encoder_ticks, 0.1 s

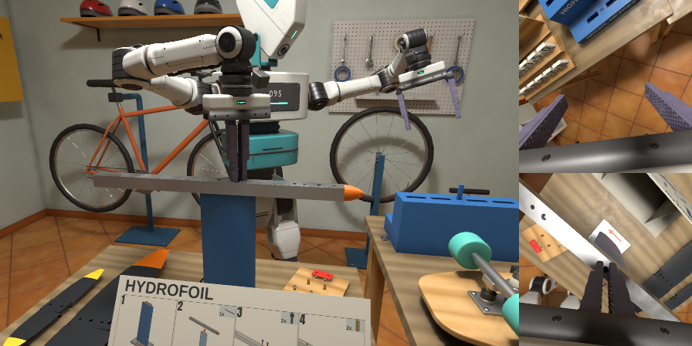R joints 111 48 -100 85 -76 97 39, 508 -293 401, 0 0 -100, -3 -100 0, 9. L joints 126 72 -97 108 -87 99 -25, 458 393 480, 34 8 -94, -80 -50 -33, 128. Torso joints 376. Base. Camera 1102 -547 588, -86 44 -27, 46 89 1
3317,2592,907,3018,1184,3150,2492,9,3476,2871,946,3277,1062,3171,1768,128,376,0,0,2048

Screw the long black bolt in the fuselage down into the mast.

3329,2592,888,3018,1196,3142,2823,0,3476,2872,946,3278,1062,3171,1768,128,376,0,0,2048
